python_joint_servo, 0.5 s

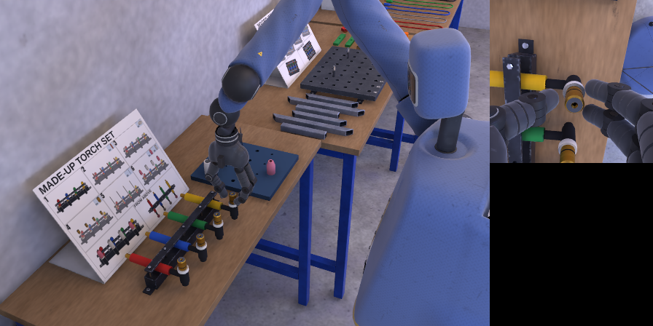R joints 133 17 -115 122 -59 30 8, 577 35 88, 0 0 -100, -99 -12 0, 27, tips 0 -25 176, 15 24 178, -15 24 178. Torso joints 505. Base. Camera -79 963 998, 45 -68 -58, -86 -52 -5
arm.servo_j([2.329, 0.288, -2.001, 2.122, -1.028, 0.515, 0.131])
arm.gripper.move(0.027)
arm.move_thumb(0.000, -0.025, 0.176)
arm.move_index(0.015, 0.024, 0.178)
arm.move_middle(-0.015, 0.024, 0.178)
torso.move(0.505)
base.move(0.000, 0.000, 0.000)

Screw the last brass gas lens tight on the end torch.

arm.servo_j([2.391, 0.254, -2.074, 2.127, -0.932, 0.537, -0.822])
arm.move_thumb(0.000, -0.026, 0.176)
